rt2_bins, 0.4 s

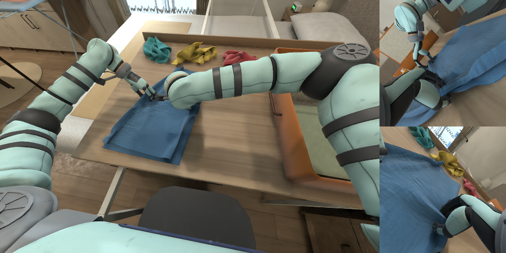R 496 64 15, 0 0 -100, 98 -22 0, 23, tips 14 26 103, 18 58 104, 4 64 104. L 516 262 12, -2 -10 -99, 18 98 -10, 19, tips 14 -29 102, 18 -58 104, 3 -64 104. Base. Head 9 49. Camera 170 13 420, 49 10 -87, 15 -99 -3

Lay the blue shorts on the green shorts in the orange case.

0 128 128 128 128 128 128 148 128 118 130 128 133 130 128 129 129 128 126 128 128 128 128 175 127 139 132 128 123 130 128 127 129 128 128 128 128 128
